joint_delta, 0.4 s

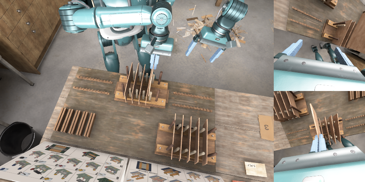R joints 123 7 -96 73 -72 99 -86, 489 -9 305, 21 -12 -97, -50 -87 0, 2. L joints 126 49 -108 90 -55 83 -163, 489 211 275, 9 -33 -94, -39 -88 27, 110. Torso joints 363. Base. Camera 841 -198 874, -42 14 -90, 32 95 0

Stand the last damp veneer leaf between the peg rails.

R460469465529480434548498 L500500500499501501500500 B500500500
